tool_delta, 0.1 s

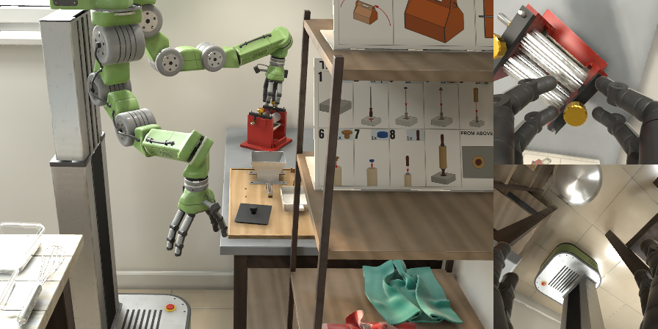R -115 782 1309, 0 100 0, -76 0 -65, 126, tips 18 -74 147, 18 74 147, -18 74 147, -18 -74 147. L 106 698 2250, -14 99 -3, -14 1 99, 38, tips 18 27 147, 18 -27 147, -18 -27 147, -18 27 147. Base. Camera 869, 1 40 92, 100 -2 0

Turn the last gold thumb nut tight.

R500500500500500500500i500500500m500500500r500500500 L498492500508500441499t500500500i500500500m500500500r500500500 B500500500
